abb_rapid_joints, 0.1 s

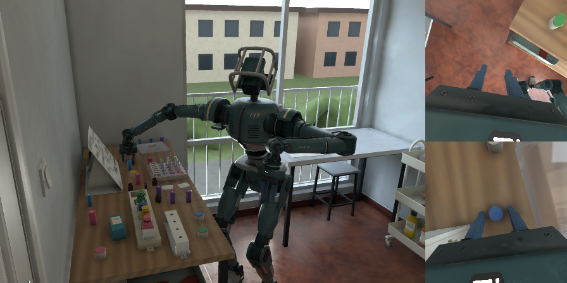R joints 44 85 -82 48 -94 59 95, 215 -804 18, -23 -35 -91, -83 56 -1, 50. L joints 95 71 -93 117 80 -83 27, 445 324 197, 26 5 -97, -32 -94 -13, 40. Torso joints 367. Base. Camera 1577 896 853, -76 -57 -32, -60 80 1
T_ROB_R: MoveAbsJ [43.5,85.0,-81.5,48.5,-94.2,58.8,95.4], vmax, fine, tool0;
T_ROB_R: g_MoveTo 50.2;
T_ROB_L: MoveAbsJ [95.1,71.1,-92.8,117.1,79.7,-82.8,27.2], vmax, fine, tool0;
T_ROB_L: g_MoveTo 40.2;
Set_torso [366.7];
Set_base [0.0,0.0,0.0];

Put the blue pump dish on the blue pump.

T_ROB_R: MoveAbsJ [43.6,85.2,-81.4,48.7,-94.3,58.9,95.5], vmax, fine, tool0;
T_ROB_R: g_MoveTo 15.2;
Set_base [0.0,0.1,0.0];
